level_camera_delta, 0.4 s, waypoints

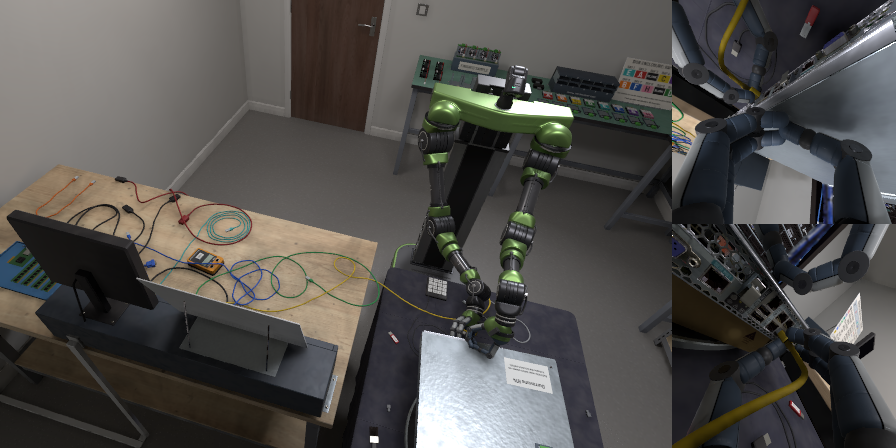R 528 1208 675, -66 -15 -74, -36 -80 48, 2, tips 0 -6 142, 12 10 145, -12 16 147. L 552 1166 626, -48 87 -8, 46 17 -87, 0, tips 0 4 128, 12 -4 127, -12 -5 130. Base. Camera 2107, 6 70 71, 100 -8 0

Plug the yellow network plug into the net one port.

R500500494499501501498t500513493i500480491m500500500 L502506500501500500500t500500499i500499503m500501500 B500500500
